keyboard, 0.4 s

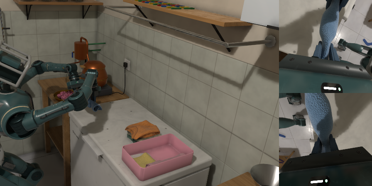R -245 804 1659, -1 100 1, 68 0 73, 23. L -335 803 1747, 34 86 -37, -70 -4 -72, 22. Base. Camera 927, 3 39 92, 100 -8 0

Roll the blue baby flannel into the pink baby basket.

R> d14 r13 w2 q9 x2 L> d1 r13 s14 k1 q10 j1 x2
